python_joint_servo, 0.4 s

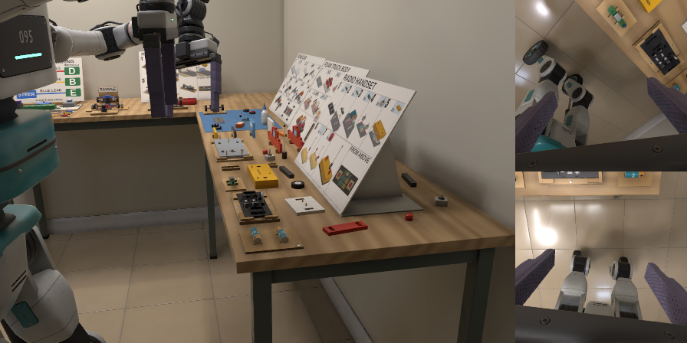R joints 110 6 -85 92 -70 96 -92, 370 43 259, 0 0 -100, 0 -100 0, 128. L joints 71 79 -55 110 -69 94 -84, 383 314 201, -1 -38 -92, 88 -43 17, 128. Torso joints 368. Base. Camera 536 -840 401, 1 95 -30, 100 -1 -2
right.servo_j([1.917, 0.106, -1.480, 1.610, -1.221, 1.678, -1.603])
right.gripper.move(0.128)
left.servo_j([1.231, 1.377, -0.966, 1.924, -1.197, 1.640, -1.468])
left.gripper.move(0.128)
torso.move(0.368)
base.move(0.000, 0.000, 0.000)

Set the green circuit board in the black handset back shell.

right.servo_j([1.917, 0.106, -1.476, 1.606, -1.219, 1.683, -1.605])
left.servo_j([1.584, 1.199, -1.384, 1.810, -1.255, 1.622, -1.155])
torso.move(0.365)
